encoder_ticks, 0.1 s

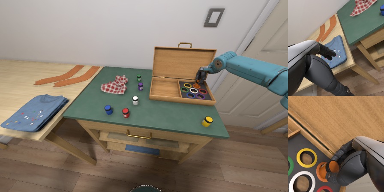R joints 100 53 -95 64 72 -51 34, 684 -452 72, 0 0 -100, 97 -26 0, 29, tips 15 26 124, 21 70 125, 4 69 125. L joints -22 56 80 133 86 -101 10, 312 474 200, 0 0 -100, -100 0 0, 96, tips 15 12 123, 21 -106 124, 4 -106 125. Torso joints 212. Base. Head -7 45. Camera 190 -10 468, 71 -9 -70, -12 -99 0
3184,2648,973,2772,2866,1467,2433,29,15,26,124,21,70,125,4,69,125,1795,2690,2962,3560,3032,898,2160,96,15,12,123,21,-106,124,4,-106,125,212,0,0,2048,1969,2557

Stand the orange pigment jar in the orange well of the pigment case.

3179,2647,973,2770,2864,1473,2434,14,16,38,121,21,62,123,4,66,124,1795,2690,2961,3560,3032,898,2160,96,15,12,123,21,-106,124,4,-106,125,212,0,0,2048,1970,2557
